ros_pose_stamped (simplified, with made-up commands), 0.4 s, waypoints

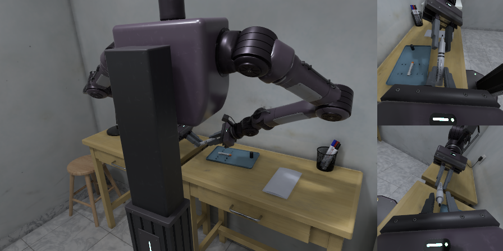R 380 64 149, 2 88 -47, 86 22 46, 28. L 380 130 124, 3 -85 -53, -100 1 -6, 17. Base. Camera -581 -426 656, 79 50 -37, 51 -86 -7
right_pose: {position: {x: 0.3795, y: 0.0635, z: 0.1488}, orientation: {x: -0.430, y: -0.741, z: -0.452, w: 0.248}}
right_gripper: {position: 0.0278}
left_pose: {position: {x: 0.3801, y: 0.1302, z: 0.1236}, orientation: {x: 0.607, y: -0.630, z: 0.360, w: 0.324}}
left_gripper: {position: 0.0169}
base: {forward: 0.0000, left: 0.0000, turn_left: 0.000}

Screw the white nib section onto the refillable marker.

right_pose: {position: {x: 0.3793, y: 0.0633, z: 0.1489}, orientation: {x: -0.428, y: -0.743, z: -0.452, w: 0.247}}
right_gripper: {position: 0.0000}
left_pose: {position: {x: 0.3804, y: 0.1301, z: 0.1240}, orientation: {x: 0.613, y: -0.626, z: 0.360, w: 0.322}}
left_gripper: {position: 0.0000}
base: {forward: 0.0001, left: 0.0001, turn_left: 0.000}
